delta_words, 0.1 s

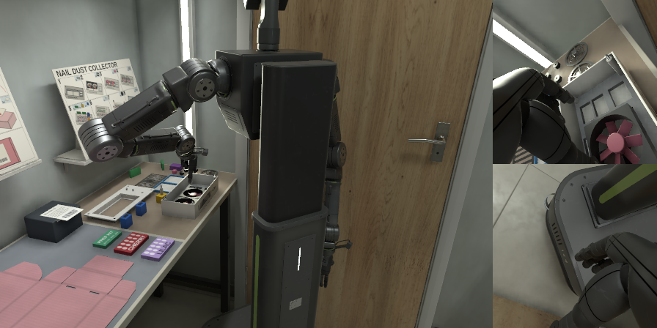R 343 926 1196, 29 82 49, -43 57 -70, 81, tips 13 -10 103, 18 89 104, 3 90 105, -11 90 102, -24 88 86. L -193 538 1264, -2 100 2, -6 2 -100, 53, tips 12 6 104, 13 -83 106, 5 -37 62, -9 -34 56, -18 -33 50. Base. Camera 1400, 1 36 93, 100 -2 0

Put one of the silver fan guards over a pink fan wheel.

R right 0t500500500 L right 2 down 1 away 30 ccw 3 close 17t500486500i500509499m500500500r500500500l500500500
